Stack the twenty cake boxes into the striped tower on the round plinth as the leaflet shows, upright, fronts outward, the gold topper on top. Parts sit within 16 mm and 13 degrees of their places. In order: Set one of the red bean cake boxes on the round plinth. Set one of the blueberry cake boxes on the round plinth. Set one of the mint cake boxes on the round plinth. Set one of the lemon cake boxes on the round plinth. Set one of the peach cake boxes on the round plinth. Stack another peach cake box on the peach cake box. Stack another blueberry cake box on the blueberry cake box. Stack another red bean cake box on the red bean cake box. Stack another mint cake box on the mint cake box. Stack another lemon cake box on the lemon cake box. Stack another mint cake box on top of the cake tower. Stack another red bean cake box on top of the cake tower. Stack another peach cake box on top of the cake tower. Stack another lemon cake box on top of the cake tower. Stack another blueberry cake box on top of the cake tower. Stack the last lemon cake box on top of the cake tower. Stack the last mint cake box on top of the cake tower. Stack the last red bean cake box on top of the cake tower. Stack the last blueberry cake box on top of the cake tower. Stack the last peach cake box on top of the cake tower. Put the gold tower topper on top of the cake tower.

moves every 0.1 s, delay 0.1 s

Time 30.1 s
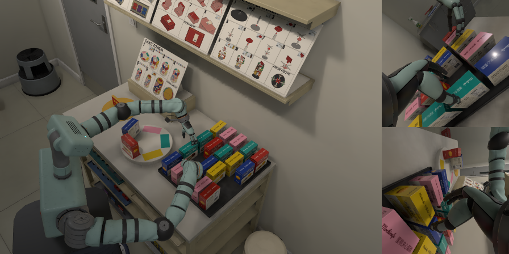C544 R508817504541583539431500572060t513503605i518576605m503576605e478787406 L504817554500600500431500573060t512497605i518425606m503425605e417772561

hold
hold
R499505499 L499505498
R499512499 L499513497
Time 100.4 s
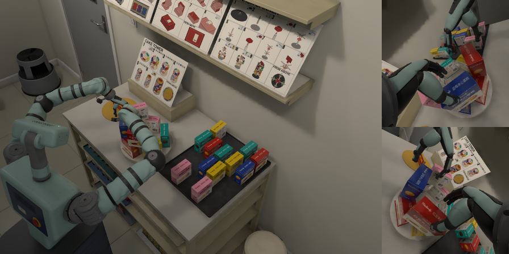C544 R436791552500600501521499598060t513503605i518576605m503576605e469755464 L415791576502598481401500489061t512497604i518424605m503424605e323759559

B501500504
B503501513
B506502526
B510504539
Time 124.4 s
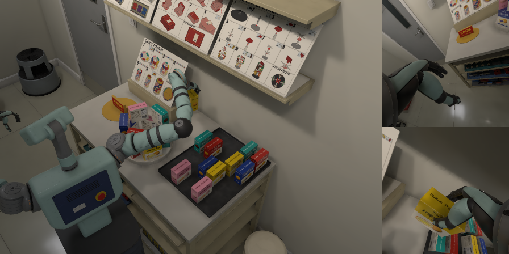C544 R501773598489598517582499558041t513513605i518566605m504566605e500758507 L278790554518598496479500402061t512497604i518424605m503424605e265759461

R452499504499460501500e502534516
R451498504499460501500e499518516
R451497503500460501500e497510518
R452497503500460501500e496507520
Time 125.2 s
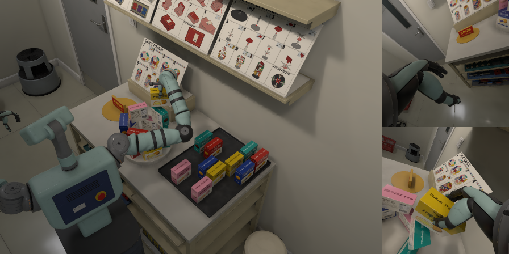C544 R462773601480598497484500599041t513513605i518566605m504566605e498770522 L278790554518598496479500402061t512497604i518424605m503424605e265759461

R453497503500462501500e488486529
R457497503500466501500t502516498e487484528
R463498502500470501500e486483526
R470498500500476501500
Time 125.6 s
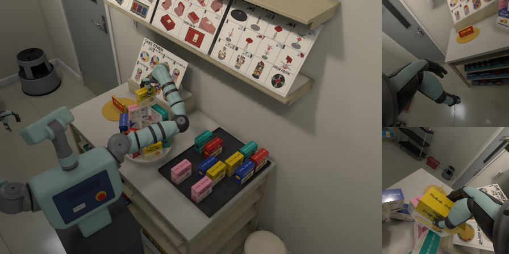C544 R440773603485598485430500572041t513513605i518566605m504566605e491763536 L278790554518598496479500402061t512497604i518424605m503424605e265759461

R477498500500481500500
R484497500501487500500
R490498499501493501500
R496498498500497501500
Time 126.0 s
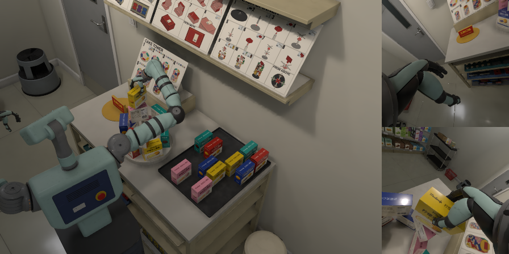C544 R432773603489598482415500552041t514513605i518566605m504566605e488758540 L278791554518598496479500402061t512497604i518424605m503424605e265759461

R499498498t501515497i499492499m500494499
hold
hold
Ri500491499 B499500500
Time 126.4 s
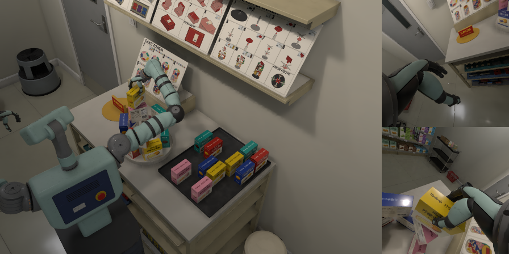C544 R431773603489598482414500550041t514513605i517566605m503566605e488758541 L278790554518598496479500402061t512497604i518424605m503424605e265759461

B493499500
Rt500516497m500493498 B480498500
Ri500490498 B467497500
B456496500
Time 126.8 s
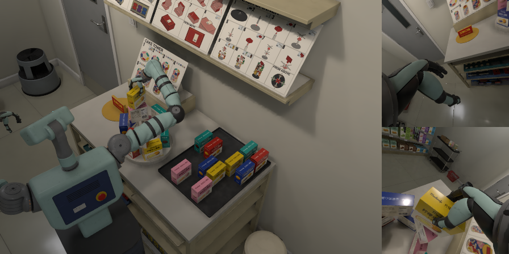C544 R434774600490598481414501551040t514513605i518566605m503566605e494758534 L281792551519598495479499402061t512497604i518424605m503424605e270758454

Ri500490499 B447496500
B441495500
B441495500
B444495500
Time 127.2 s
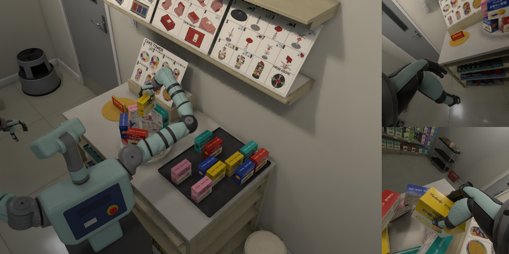C544 R452773580489598482414499550040t514513604i518565605m503566605e510758516 L298790531518598496479500402061t512497604i518424605m503424605e287759436

B450495500
B459496500
B471498500
B485499500
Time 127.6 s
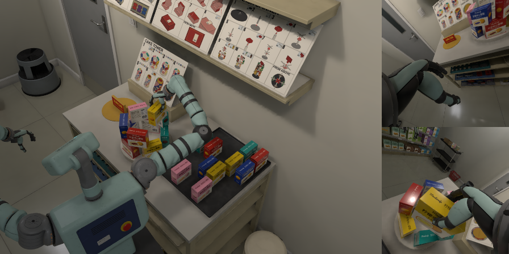C544 R465773565489598482414499551040t514513604i518565606m503566605e522758503 L312790516518598496479500402061t512497604i518424605m503424605e299759423

Rt499516498i500491499
hold
hold
hold
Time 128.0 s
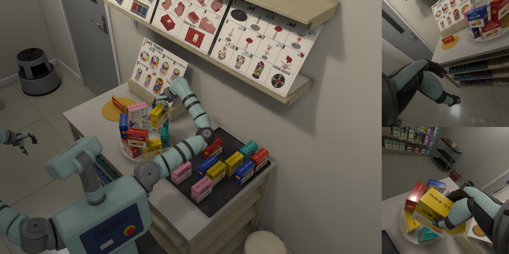C544 R465774565489598482414500551041t513512605i518565606m503566605e522758502 L312791516519598496479500402061t512497604i518424605m503424605e300759422

Rt500515497i500492499m500494499
Rt501514498i500493499
hold
hold
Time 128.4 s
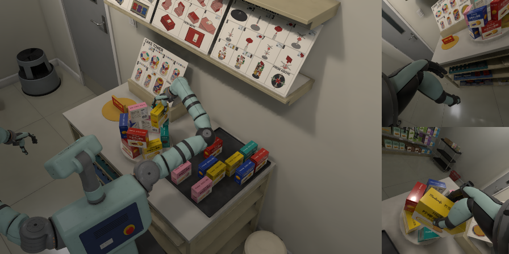C544 R466773564489598482414499551041t513512605i518565606m503566605e523758502 L313790515518598496479500402061t512497604i518424605m503424605e300759422

R498500501
R498502500500501499500 L500498498
R498510499
R498520500500501500500
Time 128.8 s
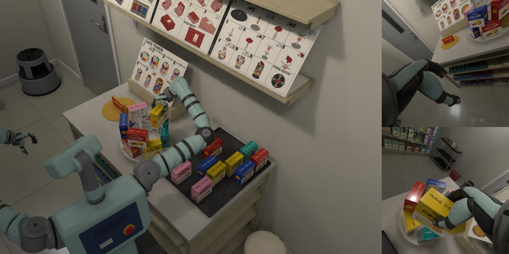C544 R465775565490598482414501551041t513512605i518565606m503566605e523758502 L313790515518598496479500402061t512497604i518424605m503424605e300759422

R498530500
R499537499
R500536499e503509497
R500531498
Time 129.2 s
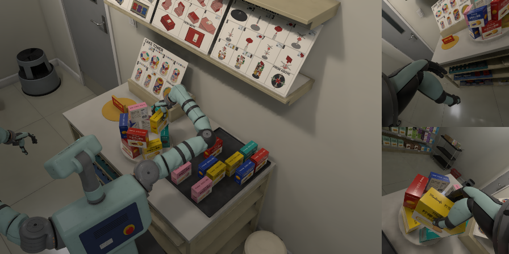C544 R465787565490598481414501552041t513512605i518565606m503566605e524760500 L313790515518598496479500402061t512497604i518424605m503424605e300759422

R500524498
R500519498
R500514498
R500510498
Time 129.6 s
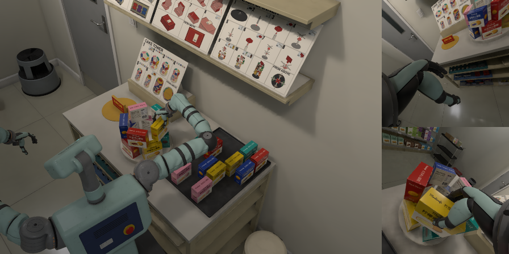C544 R465801565489598482414500552041t513512605i518565606m503566605e525763499 L313790515518598496479500402061t512497604i518424605m503424605e300759422

R500505498
R500501498t501511498i499494499m500496499
R500499498t500504500i500498500m500498500
R500499498t500499500i500501500m500501500
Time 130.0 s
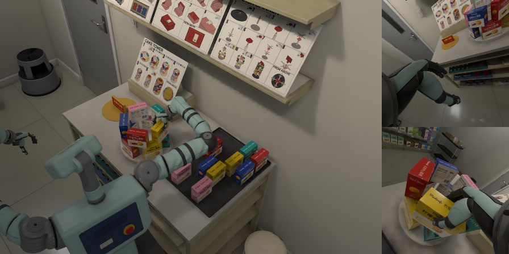C544 R465804565489598482414500552041t513512605i518566605m503566605e525763499 L313790515518598496479500402061t512497604i518424605m503424605e300759422

Rt500499500m500501500
Rt500499500i500502500m500502500
Rt500498500i500503500m500503500
Rt500495500i500506500m500506500
Rt500492500i500508500m500507500
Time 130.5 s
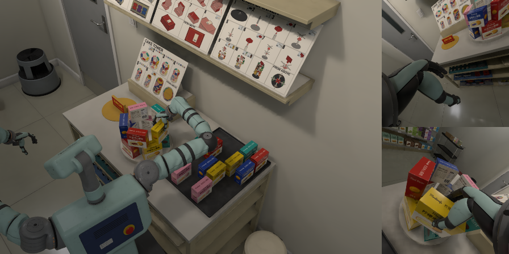C544 R465804565489598482414500552047t513509605i518569606m503569605e525763499 L313790515518598496479500402061t512497604i518424605m503424605e300759422

Rt500494500
hold
R501498498
hold
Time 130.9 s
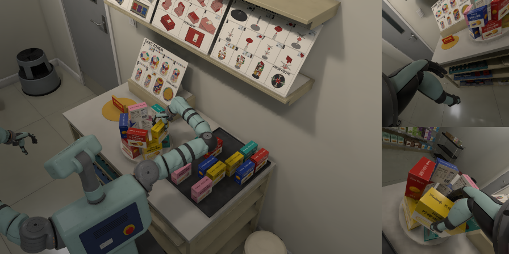C544 R465804565489598482414500552060t513503605i518576606m503575605e525763499 L313790515518598496479500402061t512497604i518424605m503424605e300759422

R500498498
hold
hold
R500496498
R500493498
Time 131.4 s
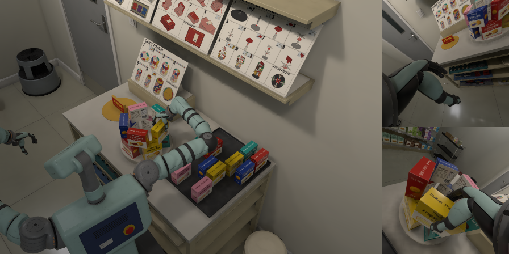C544 R465804565489598482414500552060t513503605i518576606m503575605e525763499 L313790515518598496479500402061t512497604i518424605m503424605e300759422

R500485498
R500476499
R499474499
R499477498e497497505
